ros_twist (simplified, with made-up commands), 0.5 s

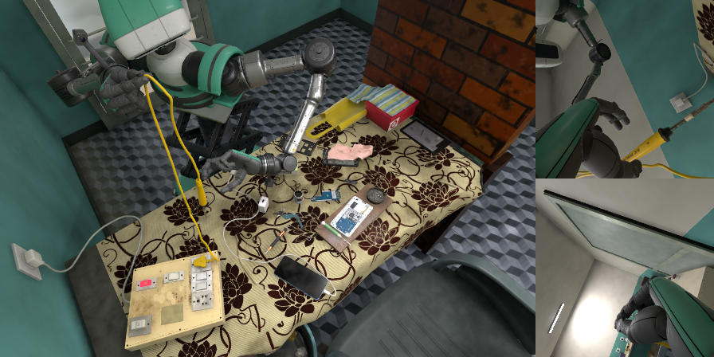R 478 327 587, -16 91 39, 98 17 1, 0, tips 16 41 124, 17 51 126, 7 45 63, -10 43 56, -22 42 51. L 421 352 210, 97 -18 17, 22 96 -20, 54, tips 15 -12 125, 24 -82 125, 6 -81 125, -10 -40 66, -21 -39 60. Camera 799 755 937, -50 -30 -81, -44 90 -7

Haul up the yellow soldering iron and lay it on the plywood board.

right_twist: {linear: {x: 0.000, y: 0.000, z: 0.000}, angular: {x: 0.00, y: 0.00, z: 0.00}}
right_gripper: {position: 0.000}
right_thumb: {thumb_x: 0.000, thumb_y: 0.000, thumb_z: 0.000}
right_index: {index_x: 0.000, index_y: 0.000, index_z: 0.000}
right_middle: {middle_x: 0.000, middle_y: 0.000, middle_z: 0.000}
right_ring: {ring_x: 0.000, ring_y: 0.000, ring_z: 0.000}
right_little: {little_x: 0.000, little_y: 0.000, little_z: 0.000}
left_twist: {linear: {x: 0.001, y: -0.011, z: -0.003}, angular: {x: 0.00, y: 0.00, z: 0.00}}
left_gripper: {position: 0.055}
left_thumb: {thumb_x: 0.000, thumb_y: 0.000, thumb_z: 0.000}
left_index: {index_x: 0.000, index_y: 0.000, index_z: 0.000}
left_middle: {middle_x: 0.000, middle_y: 0.000, middle_z: 0.000}
left_ring: {ring_x: 0.000, ring_y: 0.000, ring_z: 0.000}
left_little: {little_x: 0.000, little_y: 0.000, little_z: 0.000}
